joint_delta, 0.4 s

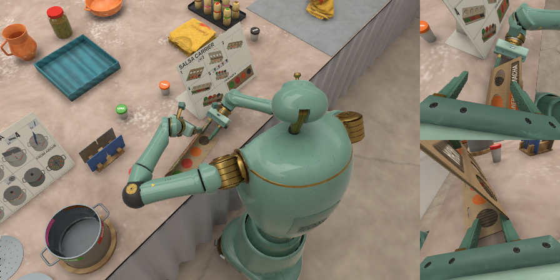R joints 61 -2 -62 58 123 -80 124, 454 170 17, -38 79 -48, 90 44 0, 41. L joints 42 80 -36 131 -111 58 -27, 454 247 142, 41 -53 -74, -82 -58 -4, 90. Torso joints 244. Base. Camera -371 489 1374, 49 -20 -85, -37 -93 0

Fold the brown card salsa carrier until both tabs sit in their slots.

R501494493486487502497501 L437505467560385436597520 B500500500
